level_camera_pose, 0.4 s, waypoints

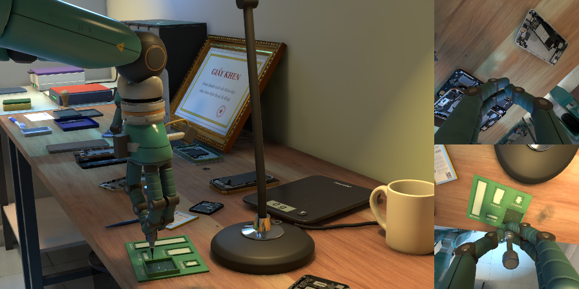R -105 315 807, 0 100 0, 62 0 -79, 4, tips 0 -11 145, 12 10 146, -12 11 146. L -229 339 1341, -20 95 -24, -34 -30 -89, 0, tips 0 5 145, 12 -3 147, -12 -5 146. Base. Camera 391, -1 25 97, 100 2 0
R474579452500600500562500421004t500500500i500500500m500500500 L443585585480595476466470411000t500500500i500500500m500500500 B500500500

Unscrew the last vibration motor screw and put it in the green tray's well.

R469576448501600500562500422000t500521489i500484492m500484493 L442585585t500498500i500502499m500501499 B501500500
